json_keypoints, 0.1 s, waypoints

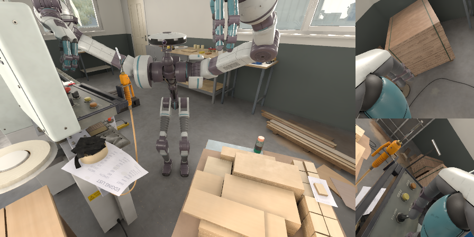R 653 -328 1317, 25 -16 -96, 57 82 1, 24, tips 21 36 153, 30 80 155, 6 80 154. L 762 236 1409, 0 0 -100, -100 0 0, 119, tips 21 14 152, 30 -130 154, 6 -130 154. Base. Camera 1265 162 1461, -85 -8 -52, -8 100 -3
{"right": {"points": [623.3, -308.6, 1431.5, 640.3, -346.1, 1316.6, 665.5, -309.8, 1317.0], "thumb": [21.4, 35.7, 153.3], "index": [29.7, 80.4, 155.0], "middle": [5.9, 80.1, 154.4]}, "left": {"points": [761.5, 235.9, 1529.3, 692.0, 236.0, 1409.3, 831.0, 236.0, 1409.3], "thumb": [21.5, 13.7, 151.9], "index": [29.9, -129.6, 153.6], "middle": [5.8, -130.1, 154.5]}, "base": [0.0, 0.0, 0.000]}

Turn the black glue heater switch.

{"right": {"points": [654.9, -292.0, 1410.5, 683.2, -325.3, 1296.6, 699.0, -284.3, 1297.1], "thumb": [21.5, 35.7, 153.7], "index": [29.7, 80.8, 154.8]}, "left": {"points": [761.6, 236.4, 1529.2, 692.1, 236.3, 1409.2, 831.1, 236.3, 1409.2]}, "base": [-0.3, -0.6, -0.001]}
